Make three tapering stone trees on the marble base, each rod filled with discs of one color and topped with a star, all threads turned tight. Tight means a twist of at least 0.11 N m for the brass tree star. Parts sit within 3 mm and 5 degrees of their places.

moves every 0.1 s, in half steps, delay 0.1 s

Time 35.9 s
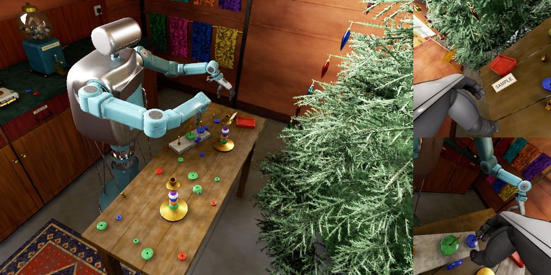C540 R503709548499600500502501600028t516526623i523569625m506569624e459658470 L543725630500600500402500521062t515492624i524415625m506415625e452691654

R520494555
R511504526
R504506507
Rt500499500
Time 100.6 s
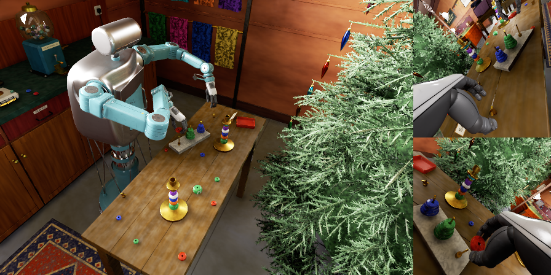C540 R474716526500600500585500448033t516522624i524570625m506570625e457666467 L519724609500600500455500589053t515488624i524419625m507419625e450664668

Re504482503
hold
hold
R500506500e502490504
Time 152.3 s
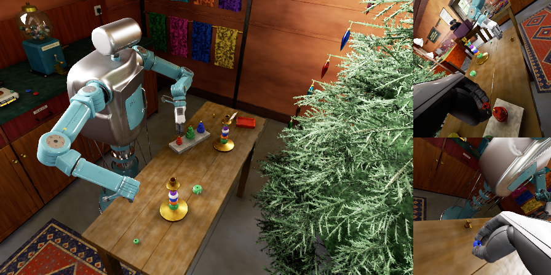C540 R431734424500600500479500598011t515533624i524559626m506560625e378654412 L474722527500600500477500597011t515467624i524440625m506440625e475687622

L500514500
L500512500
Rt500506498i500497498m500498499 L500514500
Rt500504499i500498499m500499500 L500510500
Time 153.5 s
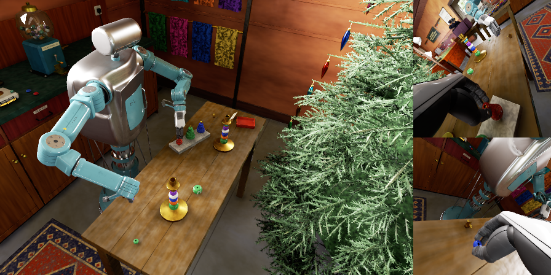C540 R431734424500600500479500598012t515533625i524559626m506560625e378654412 L474728527500600500477500597011t515467624i524440625m506440625e473689622

L500510500
hold
hold
L500502500
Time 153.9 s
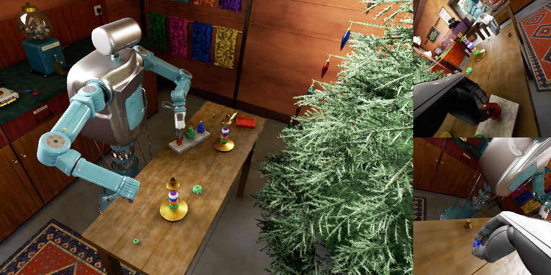C540 R431734424500600500479500598012t515533625i524559626m506560625e378654412 L474729527500600500477500597011t515467624i524440625m506440625e473690622

hold
hold
R510498515 L500500500t500496499m500501500
R519494533500502500500 Lt500499500i500501500
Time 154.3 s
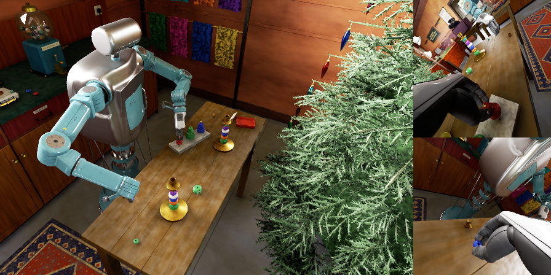C540 R431734424500600500479500598012t515533625i524559626m506560625e379654412 L474729527500600500477500597011t515467624i524440625m506440625e473690622

R530490552 L500498500t500501500i500499500m500499500
R538488568500504500500 Lt500501500i500498500m500499500
R551484589500506500500 L500498500t500502500i500498500m500498500
R561480606500506500500 L500496500t500503500i500497500m500497500
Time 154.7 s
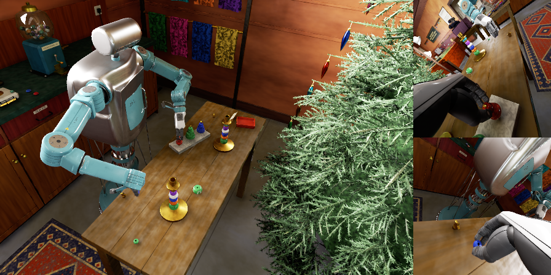C540 R438732437500600500482500598012t515533625i524559626m506560625e384654412 L474729527500600500477500597014t515468624i524438625m506439625e473690622

R566478615500506500500e568494502 L500486500t500506500i500494500m500493500
R564478616502506499500e580492508 L503472501t500507500i500492500m500492500
R564478616502506499500e587492513 L507448505500496500500t500506500m500493500
R566480615502506499500e592494519 L519432515500490500500
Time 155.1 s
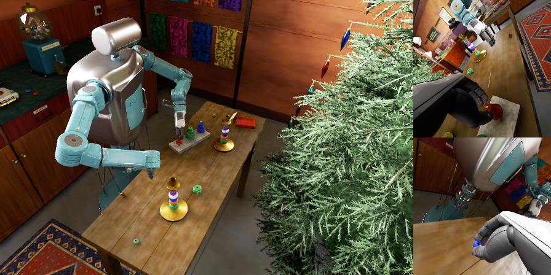C540 R453727464500600499486500599012t515533625i524559626m506560625e400653413 L475723527500600500476500597029t515475624i524430626m506431625e474687622

R567480617502506499500e599494529 L552442541500476500500
R567478617502506499500e604490540 L582466567500462500500
R567476617502506499500 L593486584501452502500
R567478617500506500500 L592496591500450500500
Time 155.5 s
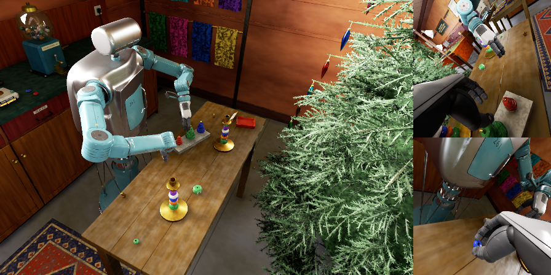C540 R465723485499600500490500599012t515533625i524559626m506560625e422651421 L487715537500600500457500590032t515476624i524429626m506429625e474681632

R568478616499506498500e598488568 L583500600500450500500
R567478617501506497500e594486578 L574500609500448500500
R567478617501506497500e586486584 L566500615500448500500
R566478615502506499500e578490591 L558500617502450499500
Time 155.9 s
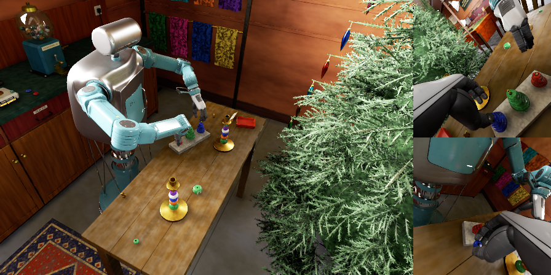C540 R481718513500600499495501600012t515533625i524559626m506560625e442648437 L506714562499600499424500564032t515476624i524429626m506429625e467678647

R566478615502506499500e571496599 L554500618502450499500
R566478615501506497500e563498605 L552500619502448499500
R566480615499506498500e551500608 L552502619500448500500
R564480611500506500500e542502611 L553506617500450500500
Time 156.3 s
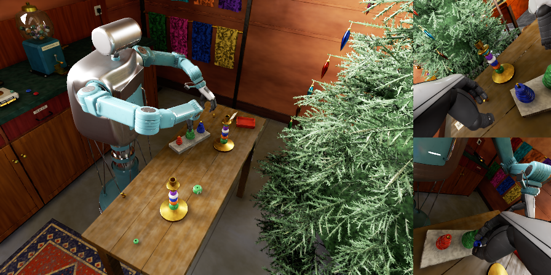C540 R494713537500600499499501600012t515533625i524559626m506560625e456647459 L517714587500600500405500532032t515476624i524429626m506429625e458673659

R558482599502506499500e533504607 L550526609502454499500
R548486583501504497500 L543554595502460499500
R533496553501504497500 L527574563502474499500
R518506527 L512580528499488498500
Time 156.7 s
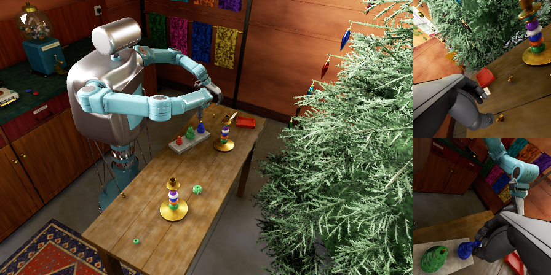C540 R504711555499600500502500600012t515533625i524559626m506560625e461649479 L526724607500600500400500504032t515476624i524429626m506429625e453673663

R509508509 L503562505
R504504503 L500538500
L500518500
L500508500
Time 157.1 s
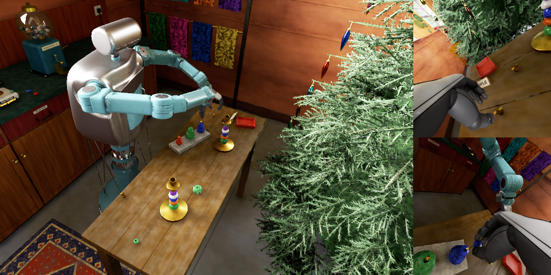C540 R505712556500600500502500600012t515533625i524559626m506560625e461650481 L526734608500600500400500503032t515476624i524429626m506429625e452676662

hold
hold
L499500498
hold
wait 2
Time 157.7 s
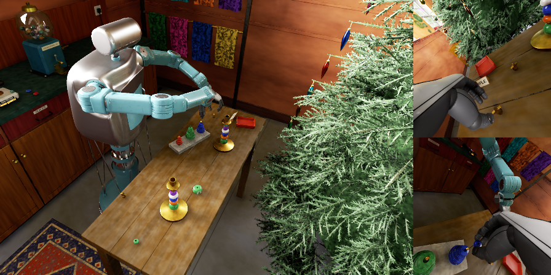C540 R505712556500600500502500600012t515533625i524559626m506560625e461650480 L526734607500600500400500503032t515476624i524429626m506429625e452676662

R498512501 L501508497t500496500i500506500m500505500
R496524500 L502518495500504500500
R496530500 L501534493501506502500i500506500
R497528499 L501544493501506502500t500497501i500506500m500505500
R499522498 L499540494t500497500i500506500m500505500e503510492
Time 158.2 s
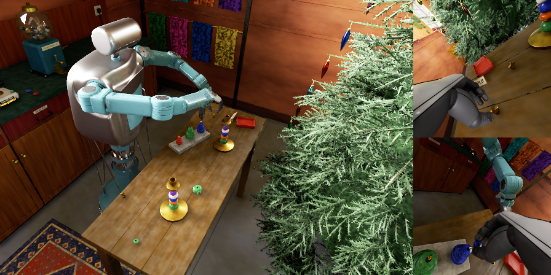C540 R505717556500600500502500600012t515533625i524559626m506560625e461653480 L526740606499600500400499506022t515473624i524436626m506435625e453679661

R500516500 L499526498t500497500i500506500m500505500
R500512500 L500512500t500495500i500506500m500505500
R500514500 Li500506500m500505500
R500516500 Lt500496500i500506500m500505500
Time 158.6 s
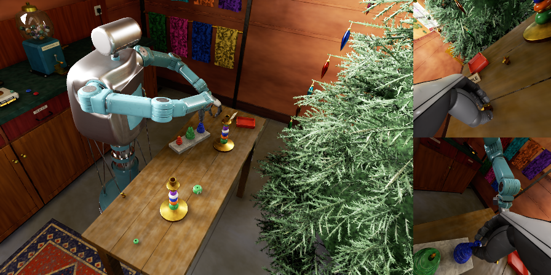C540 R505720556500600500503500600012t515533625i524559626m506560625e461655481 L526744606499600500400499507012t515469624i524443626m506440625e453680660

R500516500e501520502 Lt500495500i500506500m500505500
R500514500e501522502 Lt500495500m500505500
R500512500e497518499 Lt500495500i500503499m500505500
R500508500e498514501 Lt500497499i499504498m500501499
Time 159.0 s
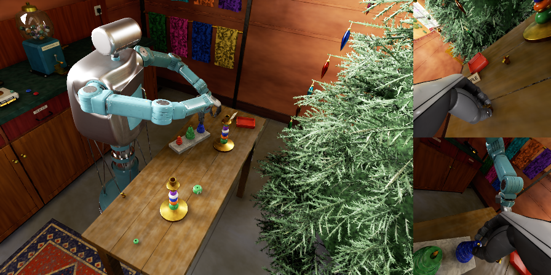C540 R505723556500600500502500600012t515533625i524559626m506560625e460659481 L526744606500600500400500507003t515465625i524448626m506446626e453680660

R500504500e501512502 Lt501493497i499505498m500502498
Re500508500 Lt501489496i498507498m500503497
R500502500
Lt501489497m500505498
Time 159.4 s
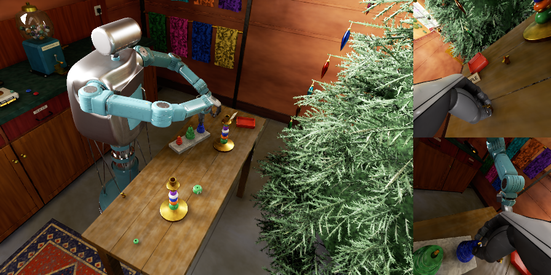C540 R505724556500600500502500600012t515533625i524559626m506560625e460661481 L526744606499600500400499507002t515464624i524449626m506446625e453680660

hold
hold
Rt501502500i500499500
R500500500t499500500i500499500m500500501
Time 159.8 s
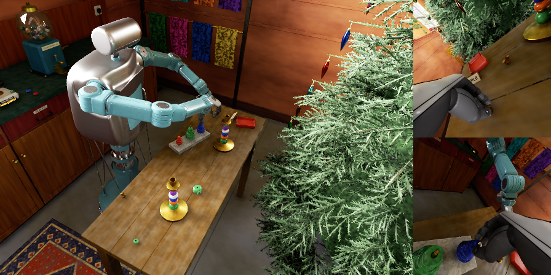C540 R505724556500600500502500600012t515532625i524559626m506560626e460661481 L526744606500600500400500507001t515464624i524449626m507446625e453680660

Rt500499500i500501500m500501500
R500500500t500498500i500502500m500502500
R500498500t500498500i500503500m500503500
R500494500t500497500i500503500m500504500 L500498500
R500484500t500492500i500509500m500508500 L500486500
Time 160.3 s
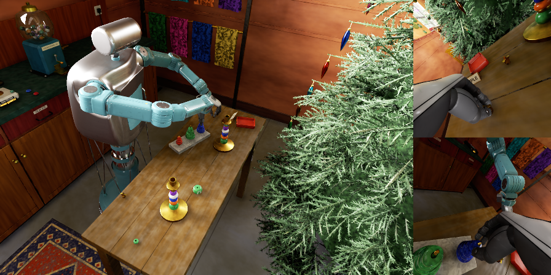C540 R504723556500600500502500600019t514529625i524562626m506564626e460661481 L526744606499600500400499507001t515464624i524449626m507446625e453680660

R499472498t501488500i500513500m500513500 L501472497
R496448491500502500500t501486500i500516500m500515500 L494450483501496497500
R490430476500504500500 L481436462499492498500
R474442439500510500500e486448418 L468432431499488498500
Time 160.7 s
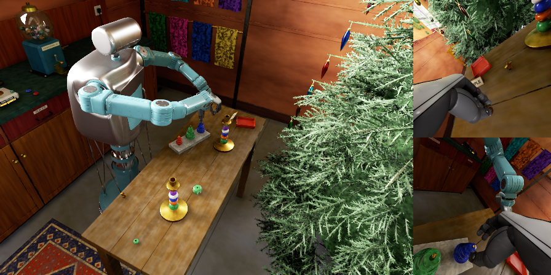C540 R504713554500600500504500600047t515516625i524578626m506578626e460655476 L525734602501600500400501504001t515464624i524449626m507446625e454678660

R458468402500516500500e471452383 L457438403501484497500
R449488383501520502500e457466372 L450442391501482497500
R446496377501522502500e442474375 L450442389501480497500t503489497
R447498379499522503500e432478384 L451440392501480497500e564520399
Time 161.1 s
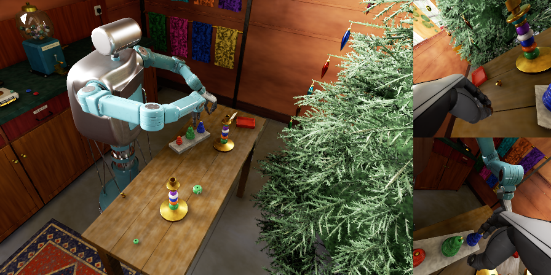C540 R492709528501600500520500598051t515514625i524580626m506580626e451646450 L514720578503600500401503489001t515464625i524449626m507446625e464683647

R445500380498520501500e423482393 L450442395502482499500e560512388
R446502382498520501500e414488402 L457450408502484499500e551506390
R449502383501520502500e406494410 L464460422502486499500e550476411
R449500383501520502500 L477478449502490499500e540460445
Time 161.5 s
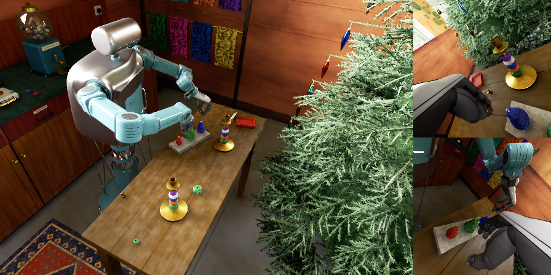C540 R481709503501600501534499594051t515514625i524580626m506580626e433644429 L505710559505600501403505478001t516464625i524449626m507446625e475683626

R449498383498520501500 L489496474e521470474
R448500381498522501500 L495506489e506490490
R447500379499522503500 L497504495498498501500e503496496
R447502379499522503500 Le502494499
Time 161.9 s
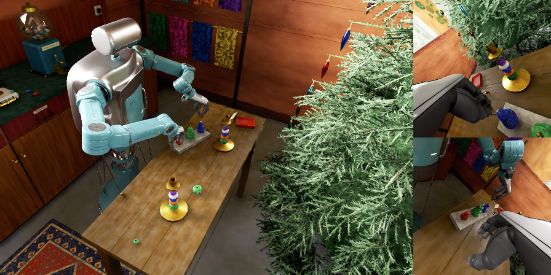C540 R472709481501600500547499588051t515514625i524580626m506580626e408645415 L504711557505600501403505476001t516464625i524449626m507446625e478679622

R449502378498520501500
R450500377498520501500
R450500377501522502500
R454500375500522500500
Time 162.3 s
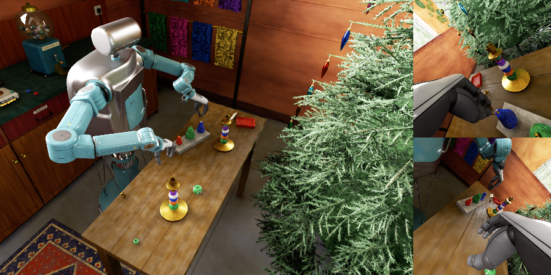C540 R460709452500600501562499579051t515514625i524580626m506580626e382650412 L504711557504600501403504476001t516464625i524449626m507446625e478679622

R458500374498522501500
R462500374498522501500
R465500375499522503500e451514513 L500500500
R468500373499520503500e467514510 Le503494501
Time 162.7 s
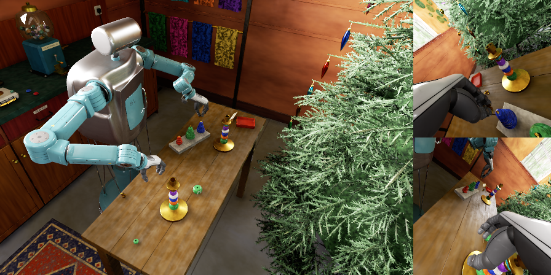C540 R451709426500600500573500568051t515514625i524580626m506580626e367654414 L504711557504600501403504476001t516464625i524449626m507446625e478679622

R472500371498520501500
R476500371498522501500
R478502370498522501500
R480516374500520500500
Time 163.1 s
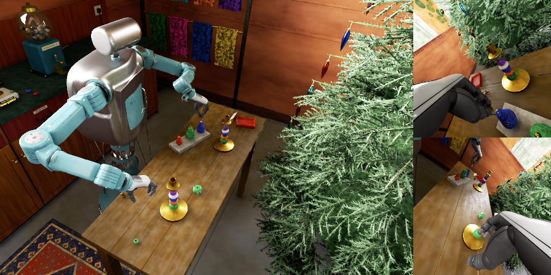C540 R447709402500600500582500557051t515514625i524580626m506580626e365654414 L504711557504600501403504476001t516464625i524449626m507446625e479678622

R482536382500520500500
R489572414498514501500
R495602449496508502500
R499610476
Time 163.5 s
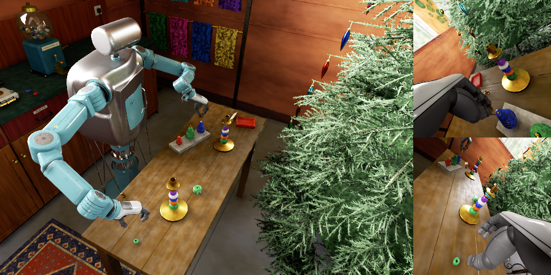C540 R444723383500600501587500549051t515514625i524580626m506580626e374653412 L504711557504600501403505476001t516464625i524449626m507446625e479678622

R500598491
R500570500
R499542503 Lt502488496i499505498
R501520502
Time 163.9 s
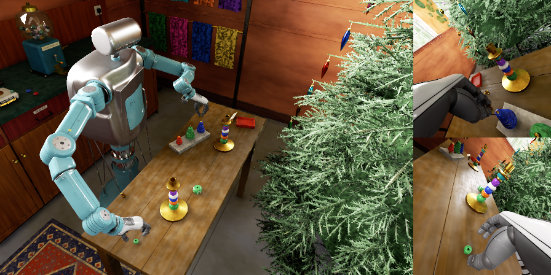C540 R444738382500600500588500548051t515514625i524580626m506580626e382655412 L504711557504600501403504476001t515464625i524449626m507446625e479678622

R500510500
R500504500
Li499503499
hold
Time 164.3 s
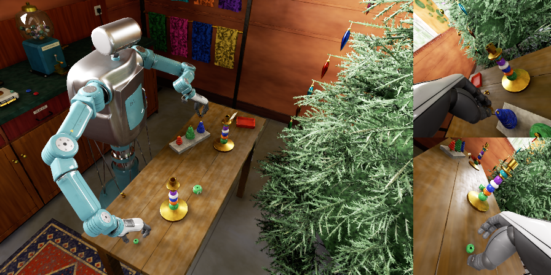C540 R444739382500600500588500548051t515514625i524580626m506580626e383655412 L504711557504600501403504476001t515465625i524451625m507446625e479678622

hold
R500506500t500507500i499494500m500494500 L504508498
R500516500t500513500i499489500m500489500 L507516496e503494501
R500528500t500514500i500487500m500487500 L507522496e504490503
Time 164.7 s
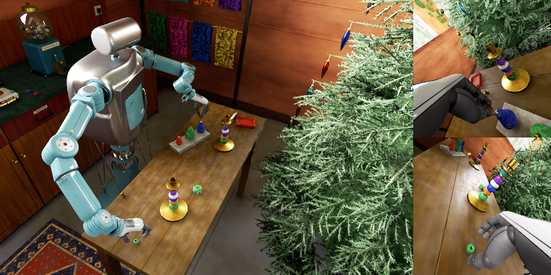C540 R444742382500600500588500548035t515522625i524572626m506572626e384656412 L505713556504600501403505476001t515465625i525450626m507446625e479678622

R500534500t500513499i500486499m500487499 L504522498e502492504
R498530501t500502499i500497499m500498499 L500518500
R498522501t500505499i500496499m500497499 L501512502
R500512500t500502500i500496500m500496500 L500508500
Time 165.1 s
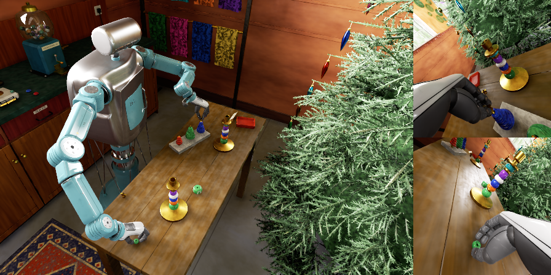C540 R444747382500600500588500548021t516529624i524565625m506566625e388659412 L505716556504600501403504476001t515465624i525450626m507446625e479677623

Ri500496500m500496500 L500508500
Rt499503500i500496500m500496500 L501508497
Ri500499500m501500500 L502508499
Rt500504499i500499500m500499500
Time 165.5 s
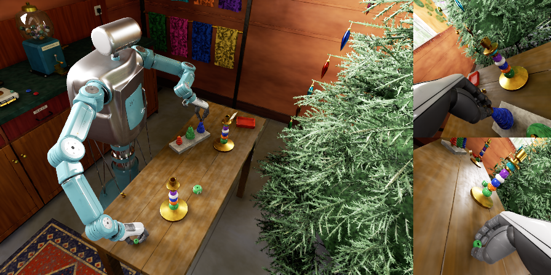C540 R443747382499600500588501548016t516530625i524560625m506561625e387659412 L505718556504600501403504476001t515465624i525450626m507446625e478678623

Rt500508498i499497499m500497499 Lt504488496
R501504502t500511497i499496499m500496499
R500502500m500496498
R500502500i499495499
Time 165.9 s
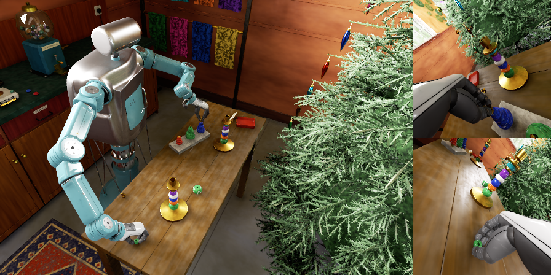C540 R444747382499600500588500548012t515533624i524560625m506560625e387659412 L505718556504600501403504476001t516465624i525450626m507446625e478678623

Rm500496499
Rm500496499
hold
L500500500500502500500
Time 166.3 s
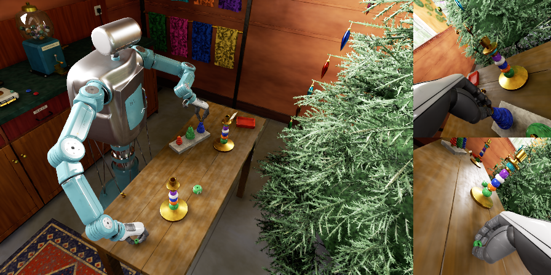C540 R444747382500600500588500548012t515533624i523559625m507560625e387659412 L505718556504600501403504476001t516465624i525450626m507446625e478678623

L500502500500506500500
L500502500500512500500
L499502498500526500500
L501504497500538500500
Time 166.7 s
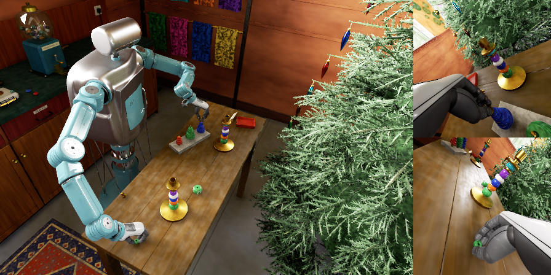C540 R444747382500600500588500548012t515533624i523559625m507560625e387659412 L505718556505600500401505490001t516464624i525449626m507447625e478677626

L501502497500546500500
L499502498500548500500
L499500498500544500500e489480541
L499496498500536500500
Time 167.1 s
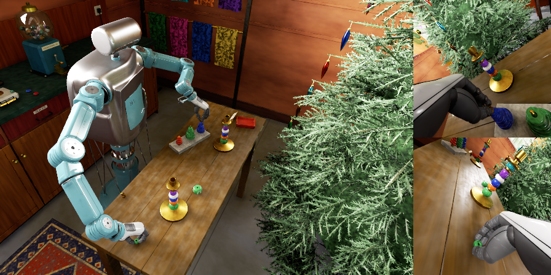C540 R444747382500600500588500548012t515533624i523559625m507560625e387659412 L505718556505600499403505522001t516465624i525449626m507447625e476674635

L499494498500522500500
L500492500
hold
Lt501487496
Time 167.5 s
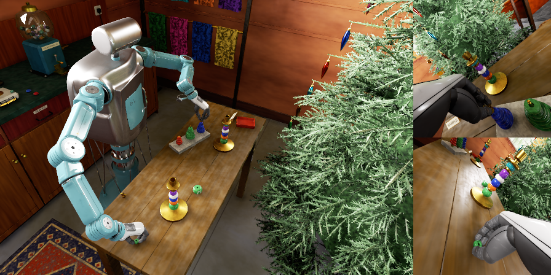C540 R444747382500600500588500548012t515533624i523559625m507560625e387659412 L505718556505600499404505528001t517464624i525449626m507447625e475673637

Rt502509498m499495498
hold
Lt501490497i499503499m499503498
Lt500497499i500501500m500501500
Lt500501500i500499500m500499500
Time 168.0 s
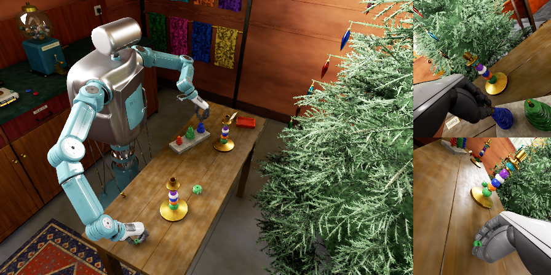C540 R444747382500600500588500548011t515533624i523559625m506559625e387659412 L505717556505600499404505528003t516465625i525448626m506446625e475673637

L499496498t500501500i500499500m500499500
Lt500501500i500498501m500498500
L500502500t500502500i500497501m500497500
Lt500505500i499494500m500493500
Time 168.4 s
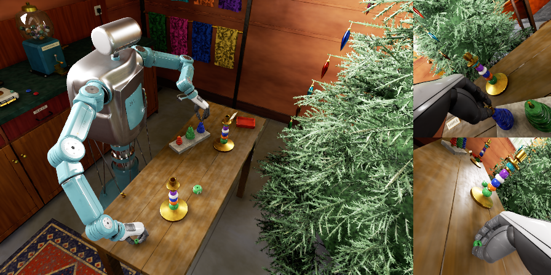C540 R444747382500600500588500548011t516533624i523559625m506559625e388659412 L505717556505600499404505528007t516467625i525446627m507444625e475672637

Lt500510500i499486499m500489500
Lt499509500i499486500m500489500
Lt499505500
Lt499500499i500495498
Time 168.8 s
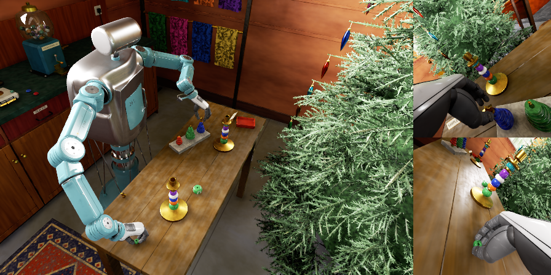C540 R444747382500600500588500548011t516533624i523559625m506559625e388659412 L505717556505600499404505528029t515476625i524432627m507432625e475672637

hold
Lt500499500
hold
L503500501502500504500
L516504510505500515500
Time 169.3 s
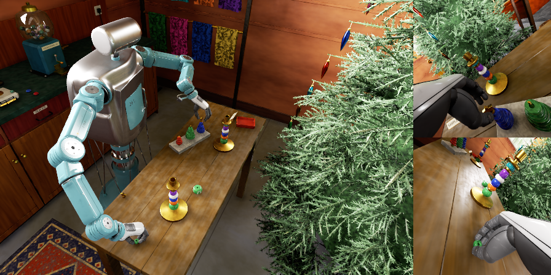C540 R444747382500600500588500548011t516533624i523559625m506559625e388659412 L505717556504600499404505528028t515475624i524432625m507432625e475672637

L529508517510502529500
L538508513511502535500
L539506498511500535500
L535506485510500533500
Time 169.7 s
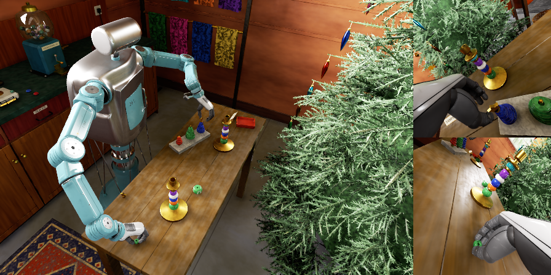C540 R444747382500600500588500548011t516533624i523559625m506559625e388659412 L511719559481598506406480528029t515476625i524432625m507432625e478669633

L525506474508502530500
L509504469504502518500t500498499
L495502467t501497499
L482500473
